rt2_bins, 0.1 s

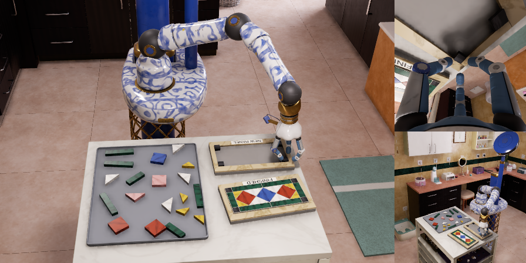R 451 459 871, 4 9 -100, -25 97 8, 35, tips 0 -25 147, 22 13 147, -22 12 147. Base. Camera 1767 33 2001, -79 6 -61, 7 100 1

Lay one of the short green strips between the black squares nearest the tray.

0 129 119 132 128 130 123 180 128 128 128 128 128 128 128 128 128 128 128 128
